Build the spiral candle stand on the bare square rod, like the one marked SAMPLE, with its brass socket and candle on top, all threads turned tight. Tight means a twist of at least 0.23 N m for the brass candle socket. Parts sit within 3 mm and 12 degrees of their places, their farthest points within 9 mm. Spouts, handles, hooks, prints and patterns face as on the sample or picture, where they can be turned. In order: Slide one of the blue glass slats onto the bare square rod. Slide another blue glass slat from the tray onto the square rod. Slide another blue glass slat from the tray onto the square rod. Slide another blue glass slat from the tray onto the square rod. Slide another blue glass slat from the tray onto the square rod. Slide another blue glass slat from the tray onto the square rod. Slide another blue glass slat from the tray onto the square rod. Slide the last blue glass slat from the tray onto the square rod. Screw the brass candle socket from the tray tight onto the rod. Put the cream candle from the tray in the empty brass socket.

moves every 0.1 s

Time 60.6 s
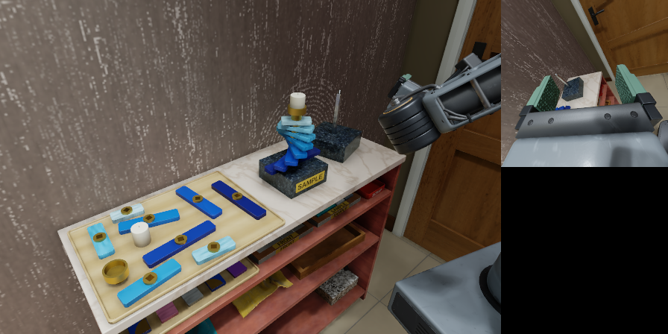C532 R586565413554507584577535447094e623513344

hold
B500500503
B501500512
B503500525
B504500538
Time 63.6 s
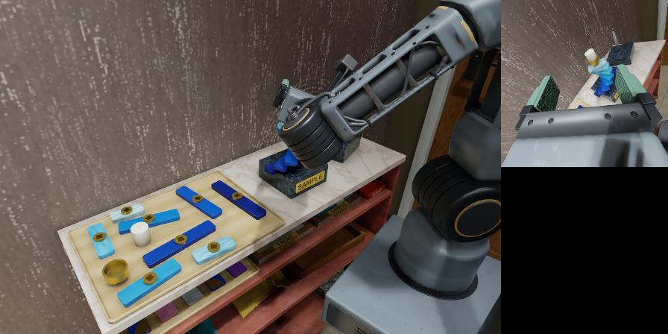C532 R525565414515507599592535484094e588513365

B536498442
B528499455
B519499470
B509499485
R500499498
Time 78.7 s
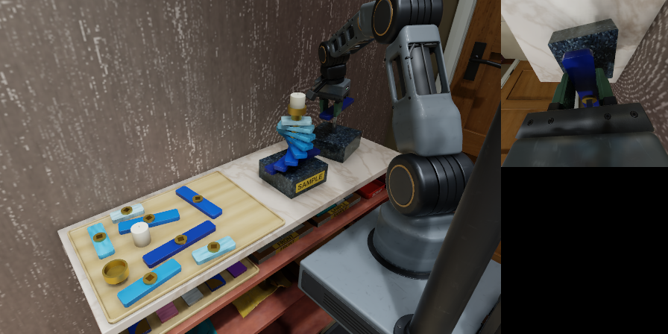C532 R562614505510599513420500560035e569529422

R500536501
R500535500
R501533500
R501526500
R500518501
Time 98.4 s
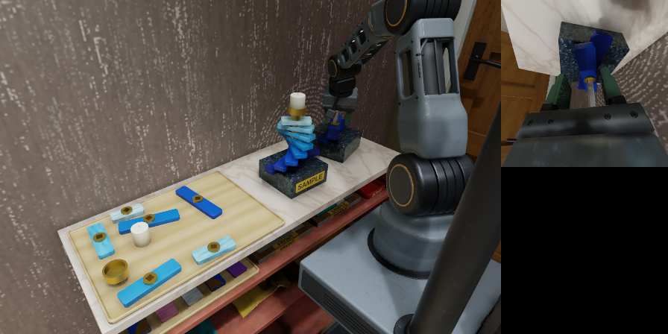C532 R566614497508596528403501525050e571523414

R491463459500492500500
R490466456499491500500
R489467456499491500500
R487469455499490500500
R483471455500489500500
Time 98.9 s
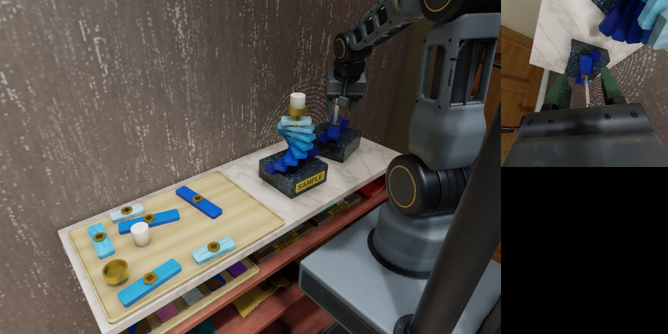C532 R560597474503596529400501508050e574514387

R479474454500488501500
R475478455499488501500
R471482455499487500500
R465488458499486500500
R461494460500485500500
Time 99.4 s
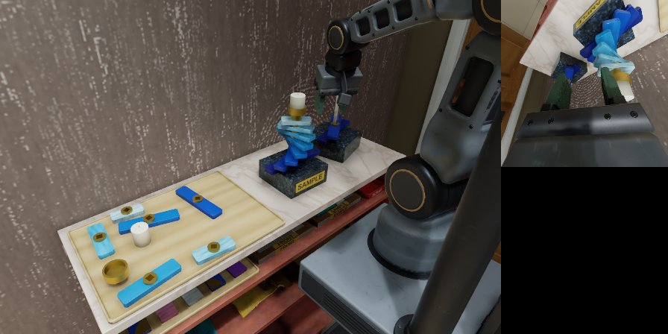C532 R546588451496596529401500485050e582514365

R457501465499485500500
R453508469499486500500
R450514474499486501500
R450520478500486501500
R450525483500487501500
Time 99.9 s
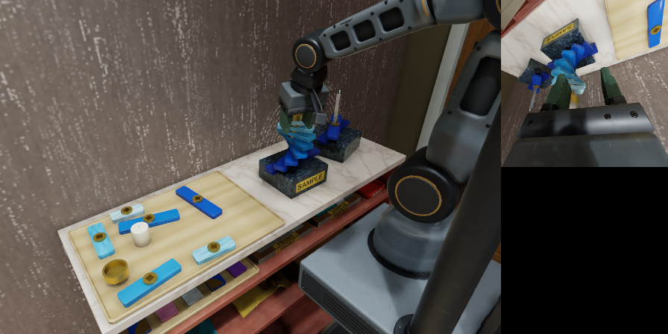C532 R522594436489596527408501461050e585514368

R450528487499488501500
R451530491499489500500
R452532493500489500500
R452533495500489501500
R453534496500490501500
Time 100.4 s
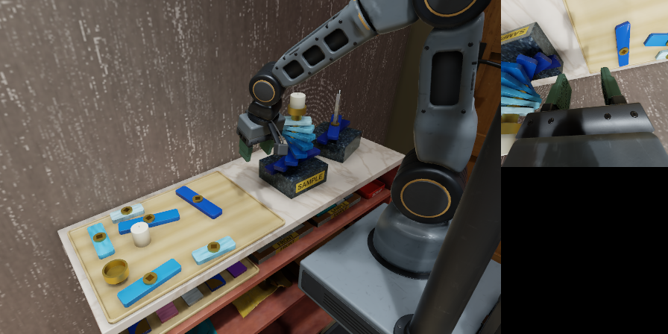C532 R497609432484596524418500443050e567514382

R454534496500490501500
R454534496500490501500
R457533497500490501500
R460533497500491501500
R466532497500493501500
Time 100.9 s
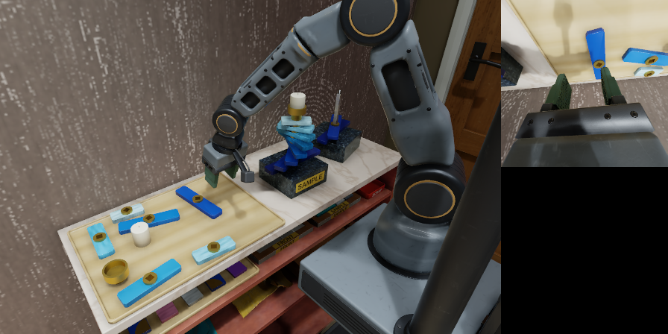C532 R476626430480596521428500431050e545522391

R472530497500494501500
R481524498500496501500
R490516499500498500500
R497509500500499500500
hold
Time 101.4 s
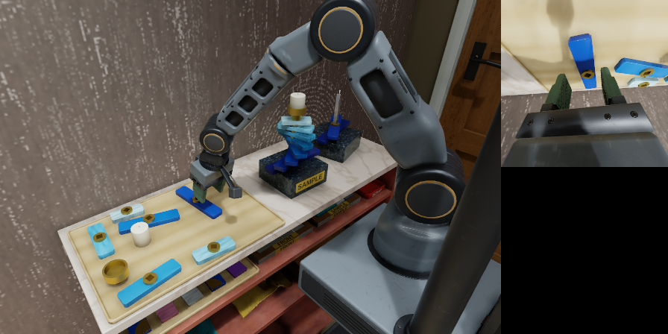C532 R469635429479596520432500427050e534528394

hold
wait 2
R499506500
R499513500
R499521500
R500525499501500501500
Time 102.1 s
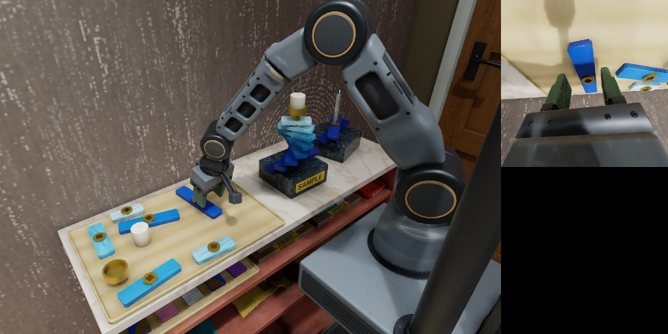C532 R469640429479596520432500427050e531531396

R500522499
R500515500500500500460
R500506501500500500460
R500503500500500500460
hold
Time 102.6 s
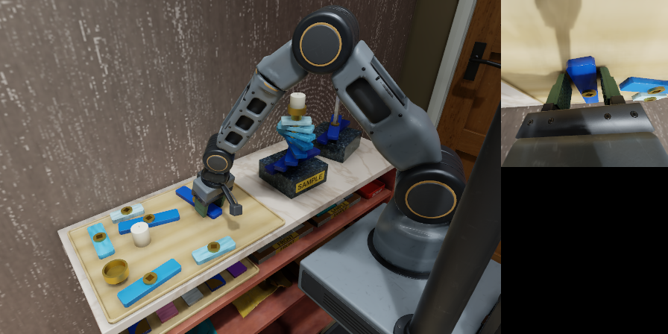C532 R469647429478595520432500427044e528534397

R500500500500500500460
R500499500500500500464
hold
hold
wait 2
R500494501
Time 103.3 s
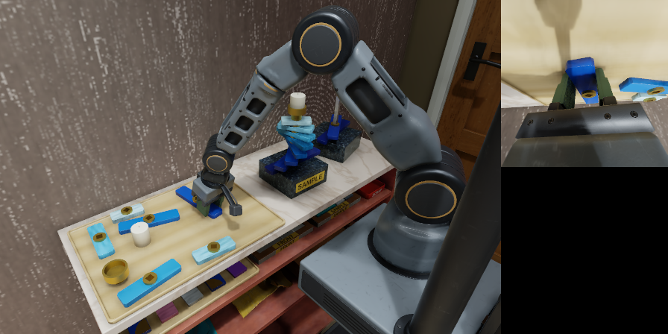C532 R468647429478595520432500427035e528534397

R500485500
R500471500
R501459500
R504449503500501500500
R508445505500502500500
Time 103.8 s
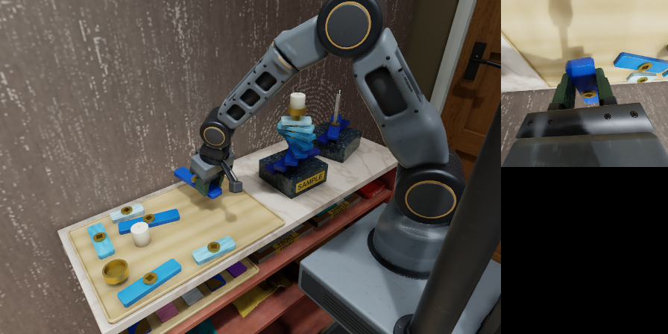C532 R470628429479596520431500428035e537527393

R514446510500503501500
R521449516500504501500
R527454521500506500500
R531457523500507500500
R533458524501507500500
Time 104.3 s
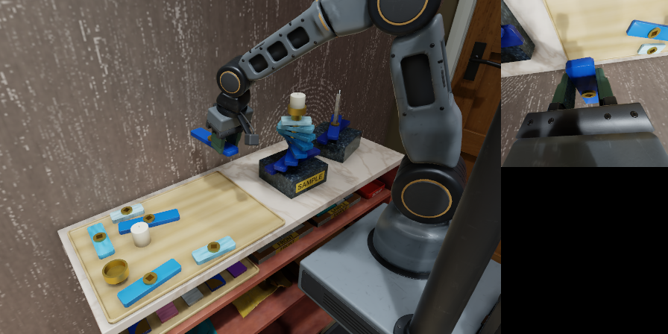C532 R482603439480595522424499434035e554518389

R533458524501507500500
R533459524500507500500
R534459525500507500500
R536460526500507500500
R536463527501508499500
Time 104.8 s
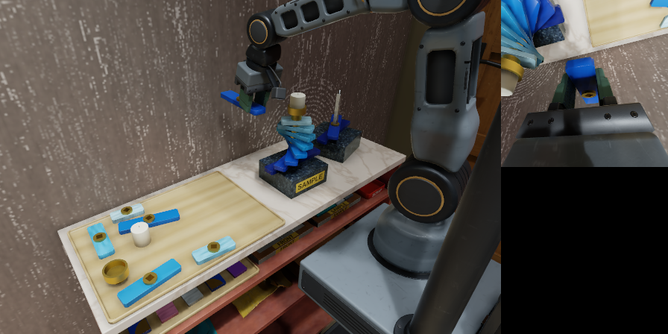C532 R500582452483596524417499445035e567514384

R537466529501508499500
R539469530501508500500
R542473531500509500500
R544477532500510500500
R545482533501510500500
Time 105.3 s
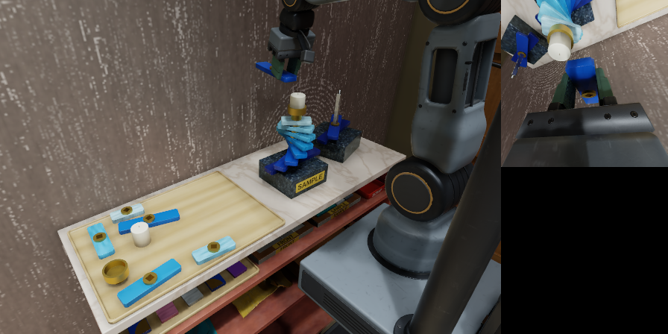C532 R521568468487596526409499459035e572514383

R546488534501510500500
R547495535501510500500
R547502536501510499500
R547510535500510499500
R546516533500510500500
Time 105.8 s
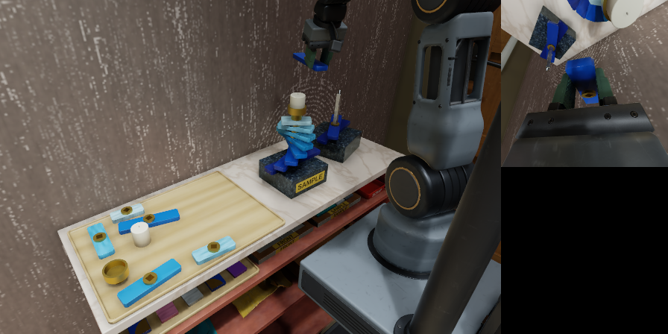C532 R545568485492596528403499475035e572515390

R544523532501510500500
R542527531501509500500
R539531529501508499500
R536533527501508499500
R531534523501507500500
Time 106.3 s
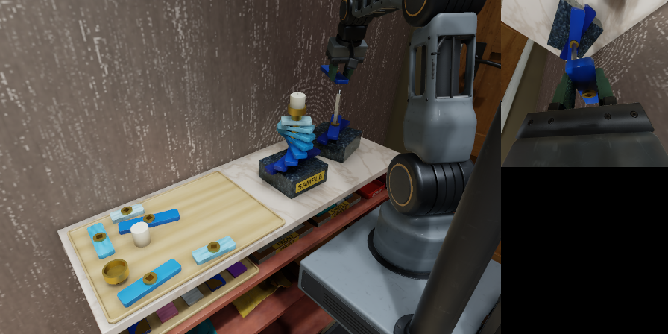C532 R565583500496596529400499490035e574518402

R525532518500506500500
R516526511
R507518506
R502509502
hold
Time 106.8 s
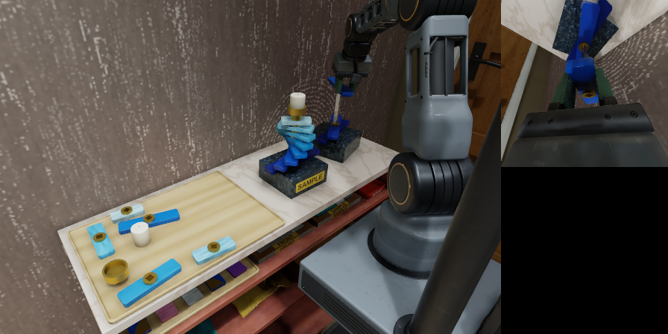C532 R571593504498596529400499494035e575521409

hold
R500500500501501500500
hold
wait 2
R500503499
R500507497
